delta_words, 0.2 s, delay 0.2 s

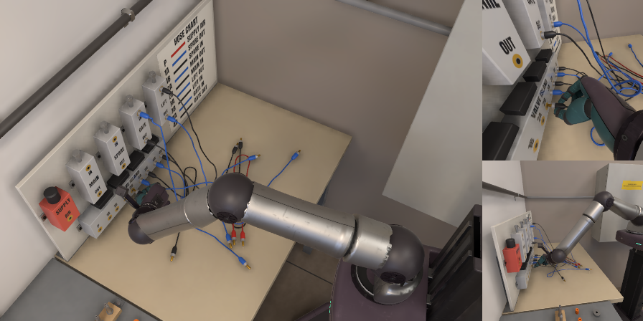R -294 1216 775, -54 70 46, 64 -1 77, 3, tips 17 33 125, 16 58 125, 6 45 64, -10 43 57, -21 41 52. Base. Camera 1280, 0 80 59, 100 0 0

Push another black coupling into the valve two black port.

R left 3 up 1 away 1 tipaway 0 close 3t501511496i501489496m500500499r500500500l500501499
